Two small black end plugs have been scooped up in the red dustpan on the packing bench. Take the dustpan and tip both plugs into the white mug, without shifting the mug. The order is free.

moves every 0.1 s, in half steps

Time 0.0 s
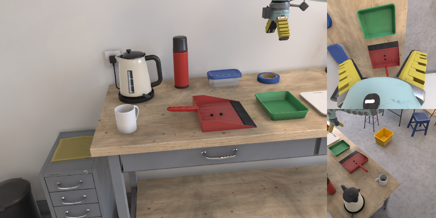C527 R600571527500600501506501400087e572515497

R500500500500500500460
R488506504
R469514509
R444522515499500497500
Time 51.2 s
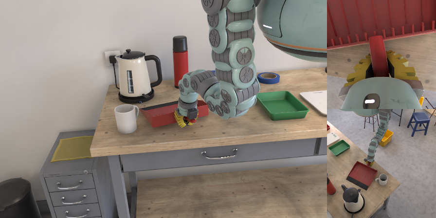C527 R511644502490595530594499534000e537599451

hold
R499498502503500502500
hold
R499500502
R494500506
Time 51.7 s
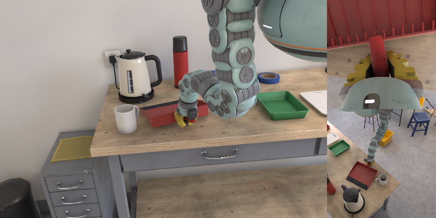C527 R511644502489595530594500534000e537599451

R491502507e504498512
R490502508e508498514
R491502507e504498512
R491500507e503498511
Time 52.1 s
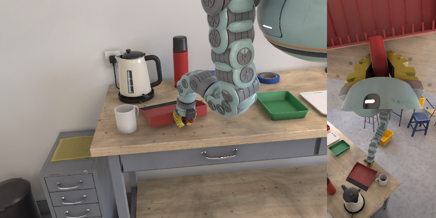C527 R509645504490595530594500534000e537599454

R491500507e503498511
R493502508e503498511
R491502507e503496511
R491502507e502496513
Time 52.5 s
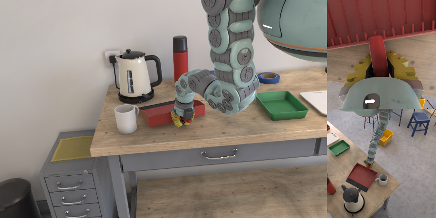C527 R507645505489595531594500534000e538598457

R492504505e503498511
Re505498508
R500504500
R500504500e509498505
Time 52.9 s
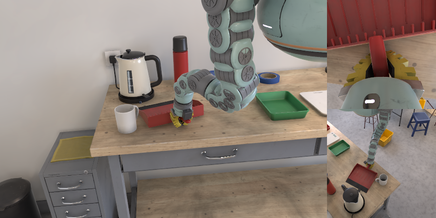C527 R506646506489594531594500534000e539598458

R500504500e509496508
R502502501e509496508
R500504500e506496506
R501504498e506496506
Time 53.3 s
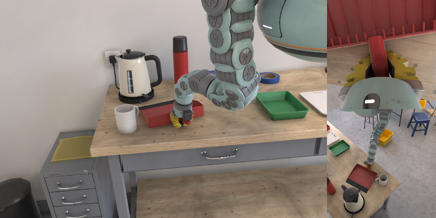C527 R506647506489594531594500534000e540597460

R501504498e506496506
R500504500e505496508
R500498500
hold
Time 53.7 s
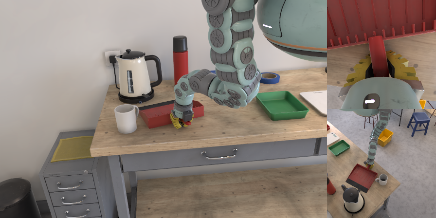C527 R506647506489594531594500534000e542596461

hold
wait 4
R499500502
R499500506
R497500510
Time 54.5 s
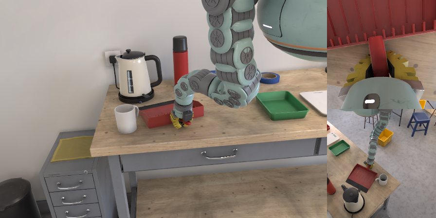C527 R506647506489594531594500534000e541596461

R495500513
R500498500
hold
R503502495
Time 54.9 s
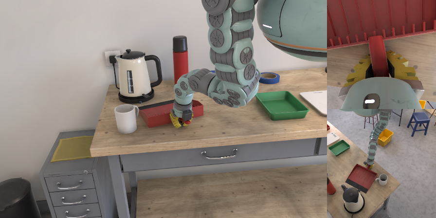C527 R506647507489594531594500534000e541596461

hold
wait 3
R499498502
R498496503
R496496507
